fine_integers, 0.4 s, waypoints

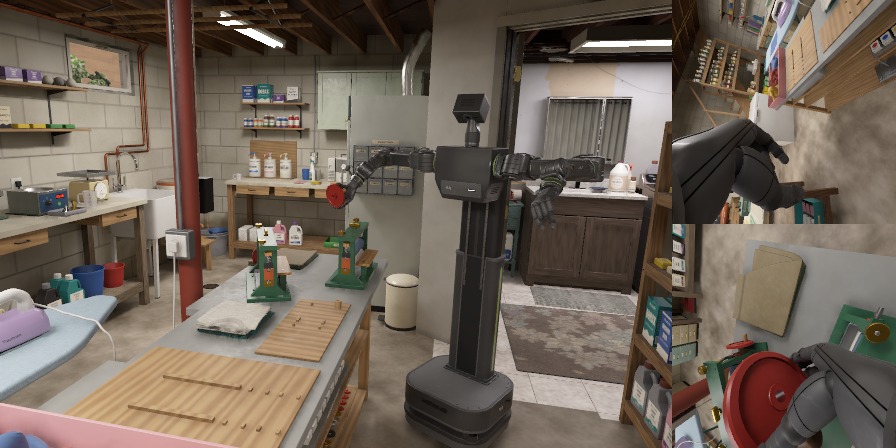R 428 -465 355, 99 -3 -15, -15 -28 -95, 81, tips 13 -22 98, 17 96 101, 3 94 103, -10 90 102, -23 87 86. L 559 534 393, 20 46 -86, -94 33 -4, 17, tips 12 -19 105, 13 -60 105, 5 -37 62, -8 -34 55, -18 -33 50. Base. Camera 1962 1024 667, -70 -68 -20, -70 72 2
42809,-46472,35472,-15323,11781,-13463,8060,1315,-2186,9799,1748,9576,10090,333,9392,10285,-985,9003,10236,-2305,8657,8647,55886,53387,39299,-15486,21676,3662,1662,1229,-1905,10486,1268,-5988,10535,548,-3666,6208,-803,-3410,5497,-1795,-3287,4983,0,0,0

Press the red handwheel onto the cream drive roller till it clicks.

32477,-48573,31145,-19596,9936,-13847,8060,1002,-875,10246,1580,7943,10599,354,8588,10431,-869,8302,10414,-2337,8779,8623,55832,53396,39280,-15486,21675,3664,1654,1213,-1886,10487,1266,-5949,10530,544,-3679,6137,-803,-3409,5504,-1765,-3291,4921,2,2,-1
